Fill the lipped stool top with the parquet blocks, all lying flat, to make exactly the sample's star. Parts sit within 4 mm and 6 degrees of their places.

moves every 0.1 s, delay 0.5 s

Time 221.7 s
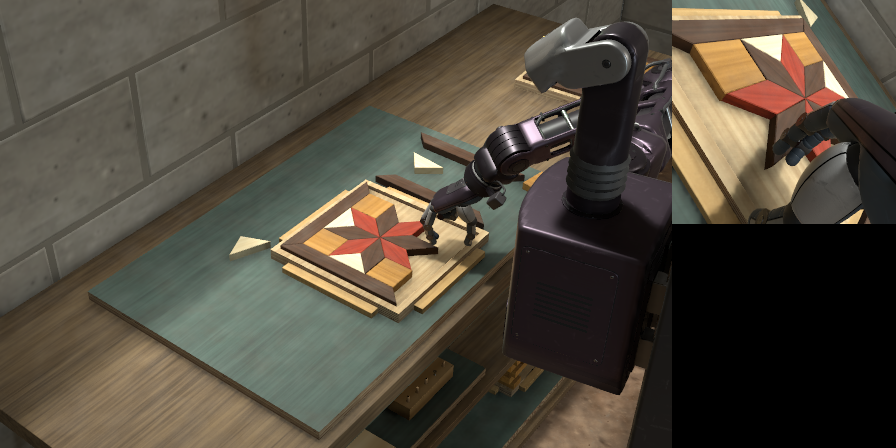C537 R542761585507600497406508533044t512511604i520567605m505568605r492534555l482532550e621693590

R442499505501514502500
R442500505501515502500e440499495
R443502505502515502500
R443503506502515501500
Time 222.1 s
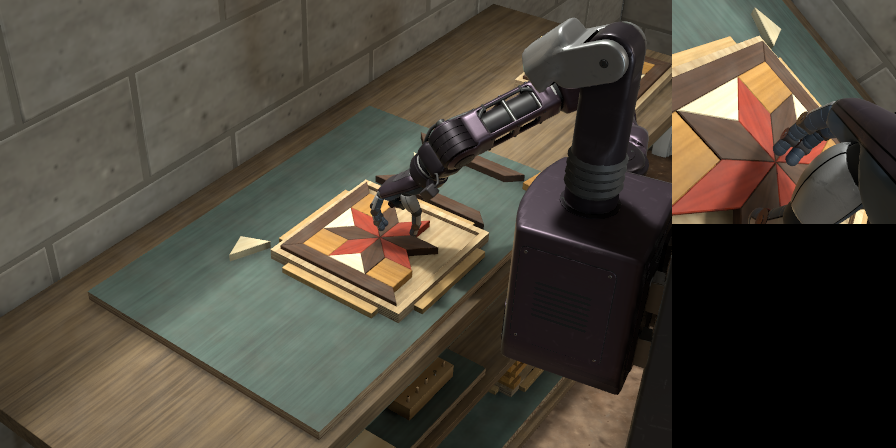C537 R520757588505600497413506550043t512511604i520567605m505568605r492534555l482532550e600690596

R443506506502514501500
R444507506502514501500
R451508505502512502500e451512472
R460509504502510502500e460512472
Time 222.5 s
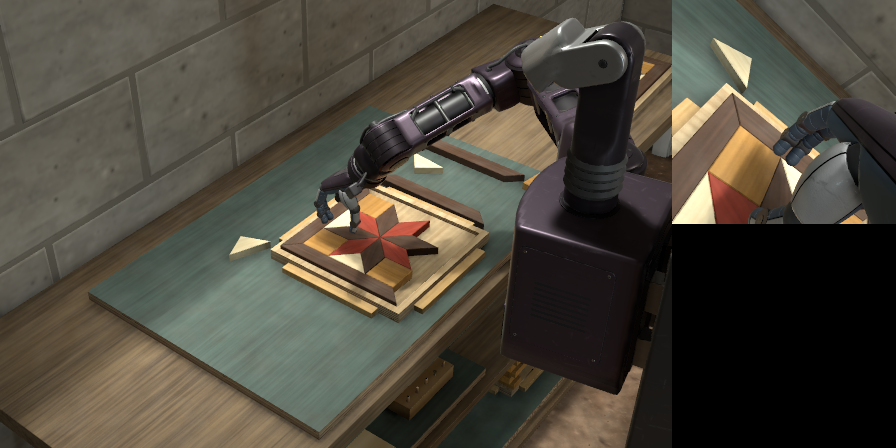C537 R493757590503600497427504569043t512511604i520567605m505568605r492534555l482532550e567690595

R472508503502507501500e470512476
R483507502502505500500
R493505501
hold
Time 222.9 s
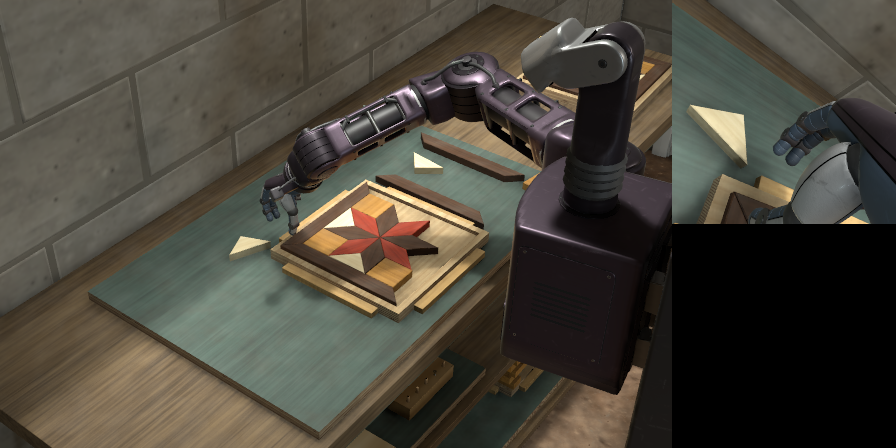C537 R472759592502600498441502581043t512511604i520567605m505568605r492534555l482532550e549693587

R501500500500500501500
hold
R502501499
R502507499
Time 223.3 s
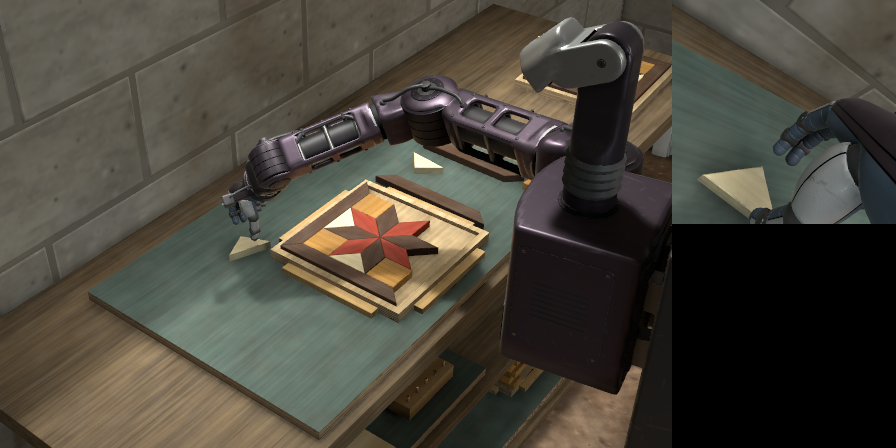C537 R458762594501600500451500587043t512511604i520567605m505568605r492534555l482532550e535697577

R502514499
R502516499
R501513498
R501510498
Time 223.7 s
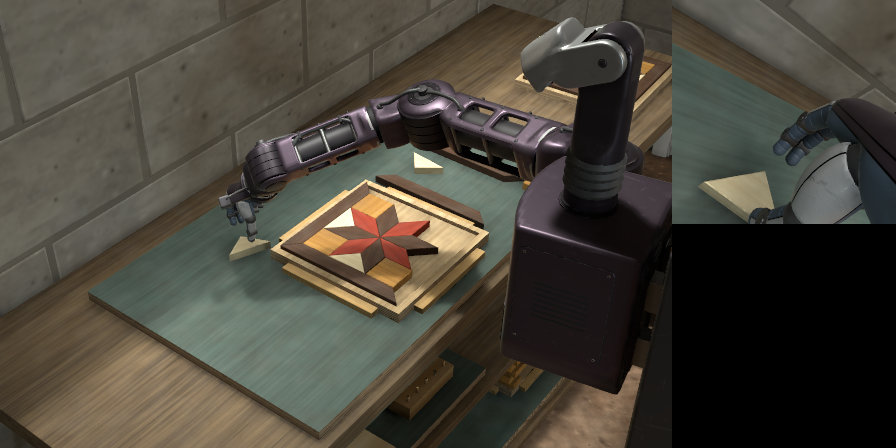C537 R458763594500600500451500587043t512511604i520567605m505568605r492534555l482532550e535698576

R501507498
hold
hold
hold
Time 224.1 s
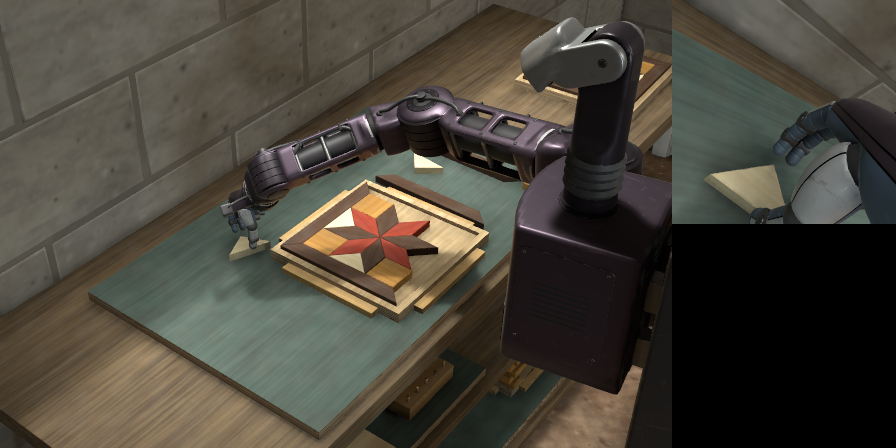C537 R458767594500600500451500587043t512511604i520567605m505568605r492534555l482532550e534700576

hold
hold
hold
R502499499
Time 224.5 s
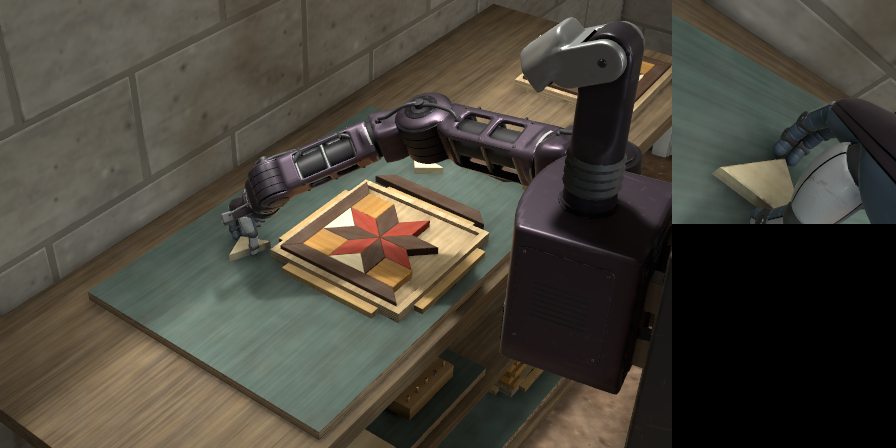C537 R458771594500600500451500587043t512511604i520567605m505568605r492534555l482532550e534702575

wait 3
R500500497t500506500i500495500m500494500
R499500497t500502500i500499500m500498500
Rt501506499i500497500m500497499r500500499l500501499
Rt500504500i500496500m500495500r499500500l500501500
Rm500495500
Rt500503501i500496501r500500501
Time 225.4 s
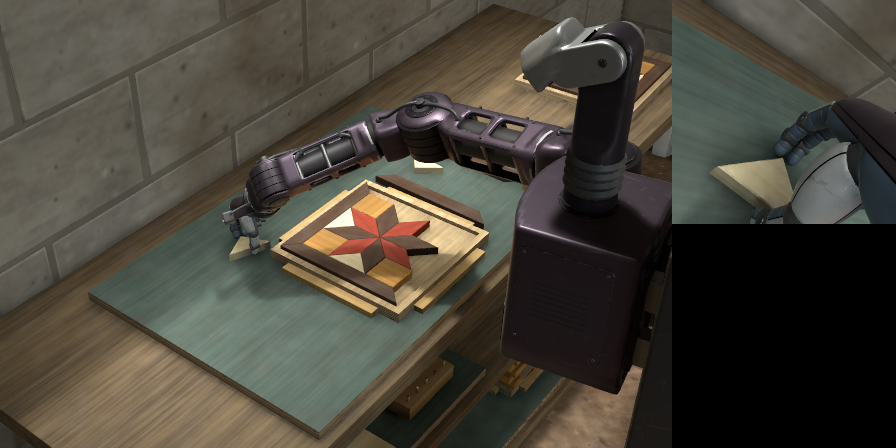C537 R458770594500600500451500587043t512511604i520567605m505568605r492534555l482532550e534702575

Rt500501500i500501500m501500500
Rt500505499i499499500m500498499r500500499l500500499
Rt501508498i499497499m500497499r500500497l500500498
R501499498
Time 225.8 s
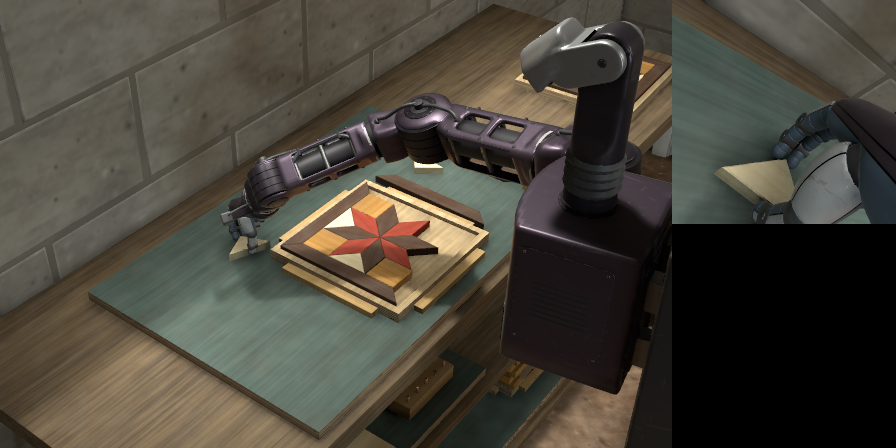C537 R458771594500600500451500587034t513517604i520563605m505563605r492534555l482533550e534702574

R501495498t501508499i500495499m500495499l501500498
R501490499500501500500r500500498l501500498
R501481499r500500498
R502474497r500500498l500500498
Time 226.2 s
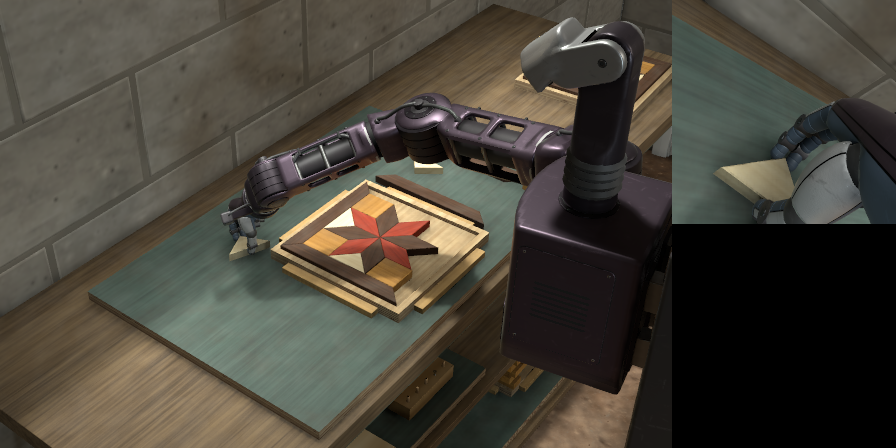C537 R458771594500600500451500587031t513518604i520562605m505561605r492534554l482533549e534702575

R512476494500497500500e513482514
R525483490500493500500t500508498r500500498l500500498
R539490485499490500500
R548493481499488500500
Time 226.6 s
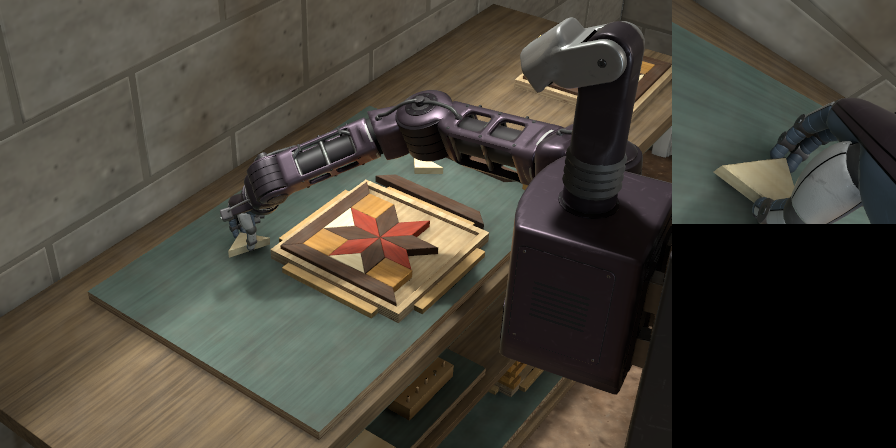C537 R458768594500600500452500588030t513518604i520561605m505560605r492534552l482533547e534701575

R552496479500487500500r500501498l500501498e548493526
R553498478500486499500
R553499478500486499500
R552499479500487499500e548497515
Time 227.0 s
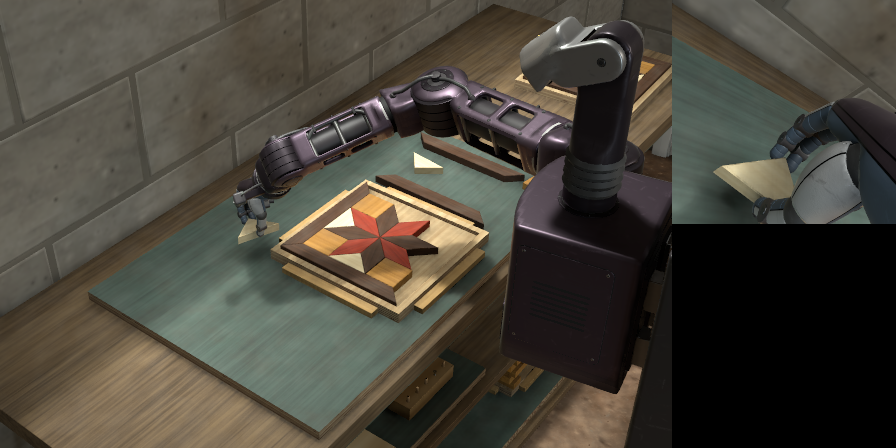C537 R464759592500600500446500584029t513519604i521561605m505560605r492534550l482534545e540694581

R546498481499489500500e542497510
R538497484499491499500r500501499l500501500e536498507
R527498489500493499500e527499504
R517499492500495499500
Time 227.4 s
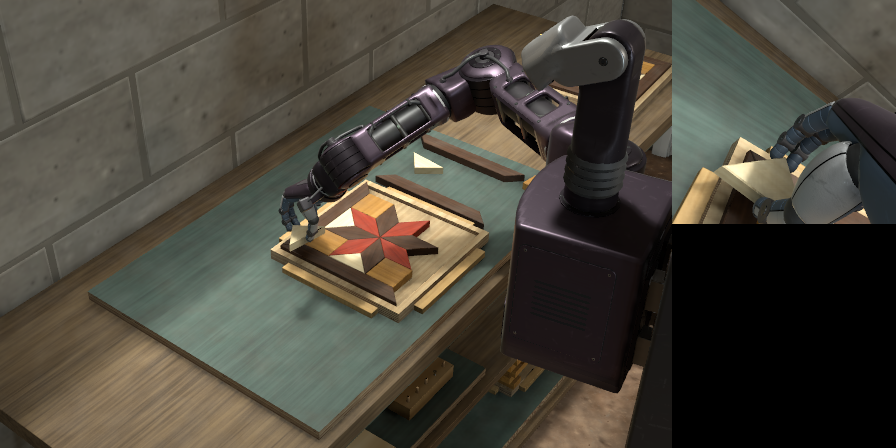C537 R486757584499600500431499573029t513519604i521561605m505560605r492534548l482534543e559691592

R508499495
R503500497
hold
hold
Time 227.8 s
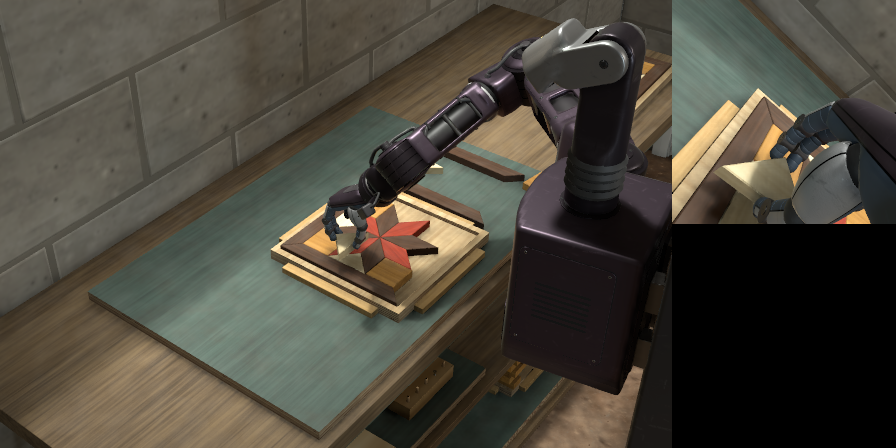C537 R503756577499600500422500562029t513519604i521561605m505560605r492535547l482535543e575690596

hold
hold
R500501499
hold
hold
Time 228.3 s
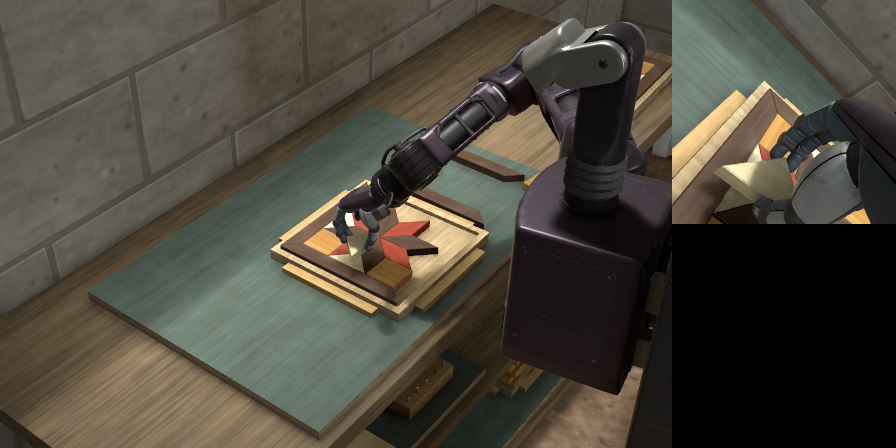C537 R506756576500600500420500560029t513519604i521561605m505560605r492535547l482535543e580690597

hold
B496498500
B486493500
B471486500
B458481500
R504499501500500501500 B452480501
B456482501
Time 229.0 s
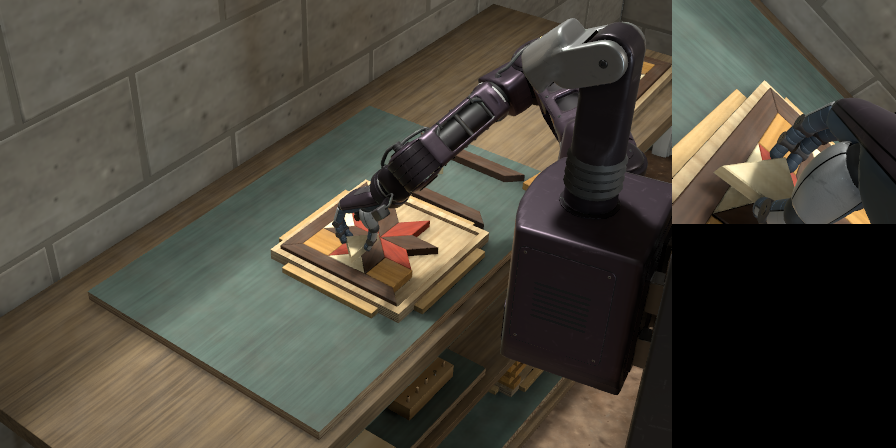C537 R506757576500600500420500560029t513519604i521561605m505560605r492535547l482535543e580690597

B468487501
B484494500
hold
hold
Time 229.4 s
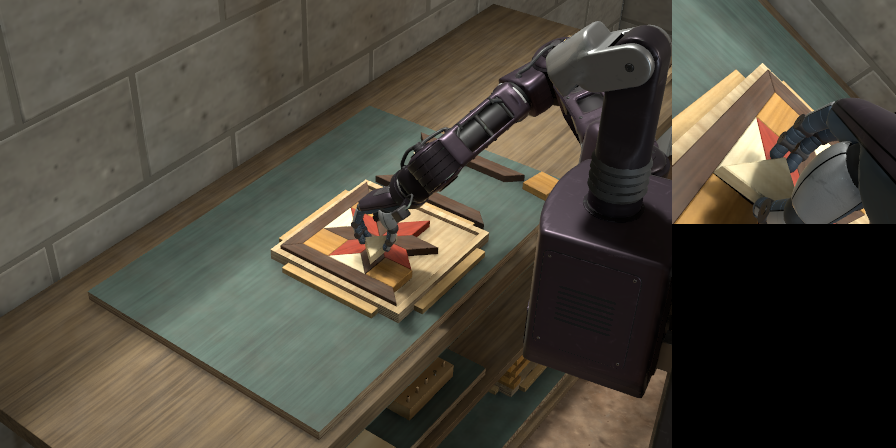C537 R517757576500600500420500560029t513519604i521561605m505560605r492535547l482535543e592690597

hold
hold
hold
hold
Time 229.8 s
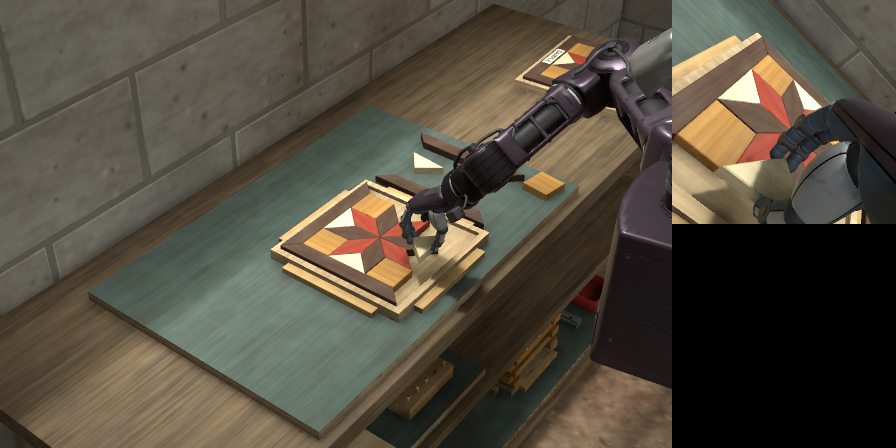C537 R534756575499600500420499560029t513519604i521561605m505560605r492535547l482535543e606690595

hold
R507509504500502500500
R515518509500503500500
R513519508
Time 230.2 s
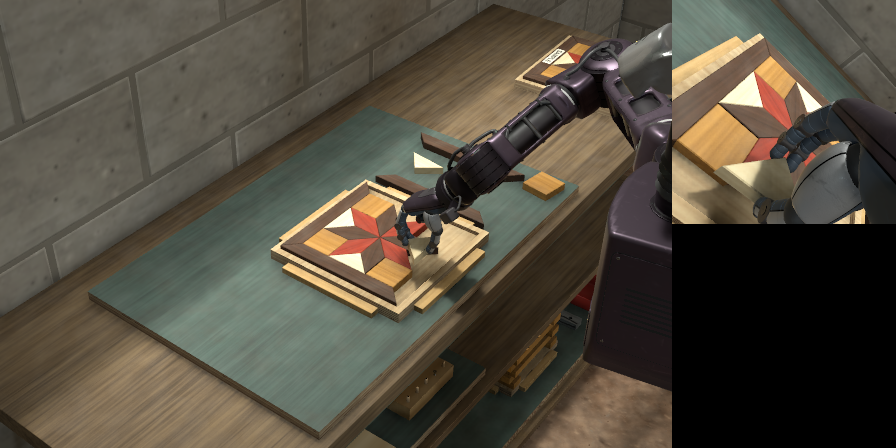C537 R532757575500600500420500560029t513519604i521561605m505560605r492535547l482535543e606690596

R505515502501501500500
R500513499
R499511498
R500507499
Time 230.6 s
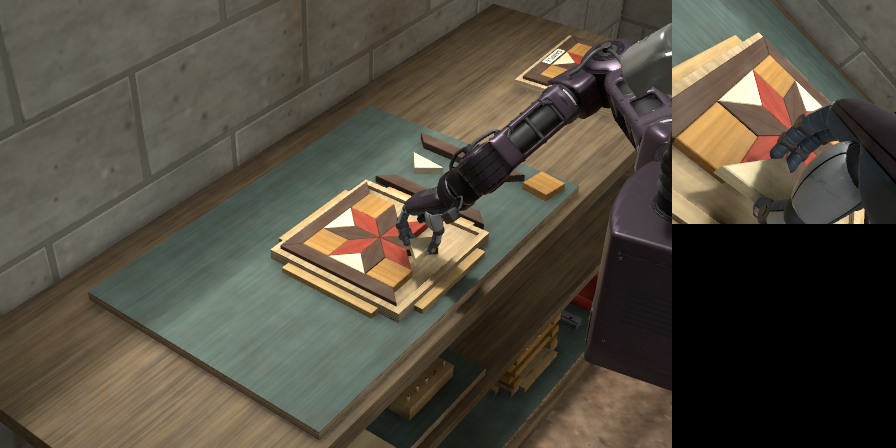C537 R534759576500600500421500561029t513519604i521561605m505560605r492535547l482535543e609692596

R500504499
R500502499
hold
R500501499
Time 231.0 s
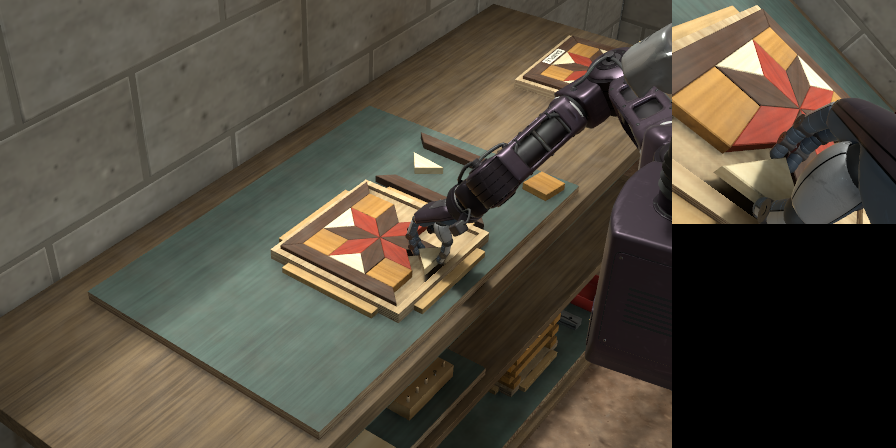C537 R537765578500600500422500562029t513519604i521561605m505560605r492535547l482535543e609694596

hold
hold
hold
Rt500503500i499498500m500498500
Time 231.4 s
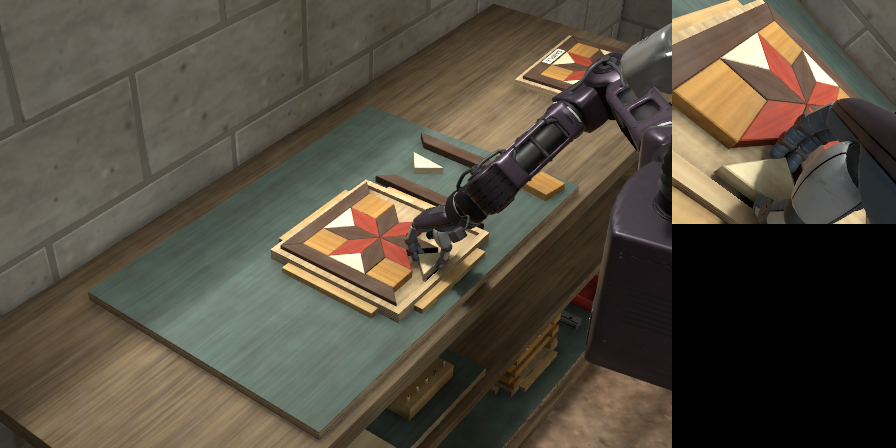C537 R536767578500600500422500562029t513519604i521561605m505560605r492535547l482535543e608695595

Rt500499500i500499500m500499500
Rt500498500i500502500m500502500
Rt500496500i500504500m500504500
Ri500503500
hold
Rt500495501
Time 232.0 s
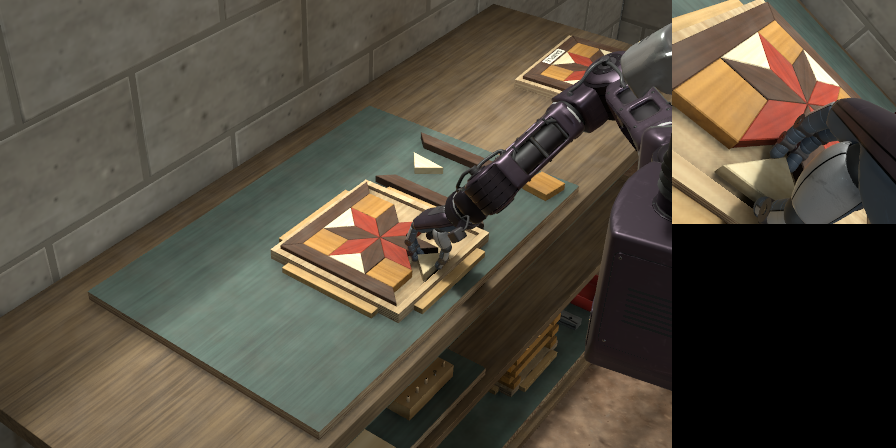C537 R536767578500600500422500562030t513519604i521562605m505561606r492535547l482535543e608696595

Rt500494501
Rt500493501
hold
Rt500492500m500502499
